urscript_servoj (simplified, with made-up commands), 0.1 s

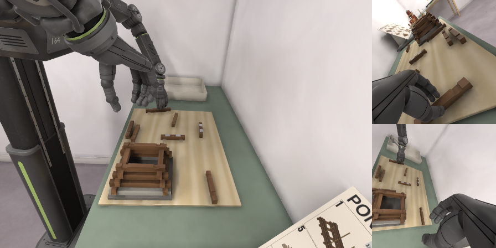R joints 129 86 -125 115 115 -62 -36, 424 -310 398, 0 0 -100, 50 86 0, 28, tips 12 19 105, 17 60 106, 3 60 105, -11 60 103, -23 62 91. L joints 41 77 -99 90 153 -24 -115, 312 374 40, 0 0 -100, -41 91 0, 16, tips 13 -25 105, 17 -53 106, 4 -54 106, -10 -55 102, -23 -56 91. Torso joints 930. Base. Camera 557 -619 556, -7 85 -52, 99 13 8
right: servoj([2.2599, 1.4991, -2.1772, 2.0140, 2.0071, -1.0782, -0.6226])
right: rq_move(165)
right: set_thumb([0.012, 0.019, 0.105])
right: set_index([0.017, 0.060, 0.106])
right: set_middle([0.003, 0.060, 0.105])
right: set_ring([-0.011, 0.060, 0.103])
right: set_little([-0.023, 0.062, 0.091])
left: servoj([0.7162, 1.3467, -1.7353, 1.5705, 2.6619, -0.4214, -2.0093])
left: rq_move(206)
left: set_thumb([0.013, -0.025, 0.105])
left: set_index([0.017, -0.053, 0.106])
left: set_middle([0.004, -0.054, 0.106])
left: set_ring([-0.010, -0.055, 0.102])
left: set_little([-0.023, -0.056, 0.091])
set_torso([0.930])
set_base([0.000, 0.000, 0.0000])

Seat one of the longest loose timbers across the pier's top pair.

right: set_thumb([0.013, 0.018, 0.105])
right: set_index([0.017, 0.060, 0.105])
right: set_ring([-0.011, 0.061, 0.103])
left: servoj([0.6737, 1.3103, -1.7112, 1.5246, 2.7000, -0.4202, -2.0565])
left: rq_move(255)
left: set_thumb([0.013, -0.030, 0.104])
left: set_index([0.017, -0.046, 0.105])
left: set_middle([0.004, -0.048, 0.105])
left: set_ring([-0.010, -0.050, 0.102])
left: set_little([-0.023, -0.052, 0.091])
